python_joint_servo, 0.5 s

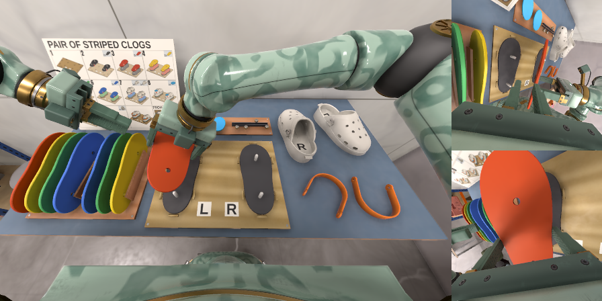R joints 110 11 -95 108 107 -61 116, 401 130 151, 1 54 -84, -1 -84 -54, 99. L joints 72 77 -52 114 152 -87 58, 436 247 196, 1 -74 -67, -1 -67 74, 24. Torso joints 243. Base. Head 0 55. Camera 180 0 457, 57 0 -82, 0 -100 0
right.servo_j([1.917, 0.185, -1.658, 1.886, 1.874, -1.058, 2.019])
right.gripper.move(0.099)
left.servo_j([1.265, 1.336, -0.902, 1.995, 2.651, -1.514, 1.010])
left.gripper.move(0.024)
torso.move(0.243)
base.move(0.000, 0.000, 0.000)
head.move(0.001, 0.960)

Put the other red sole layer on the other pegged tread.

right.servo_j([2.013, -0.089, -1.780, 1.658, 2.120, -1.303, 2.080])
right.gripper.move(0.097)
left.servo_j([1.282, 1.483, -0.904, 1.909, 2.577, -1.814, 0.993])
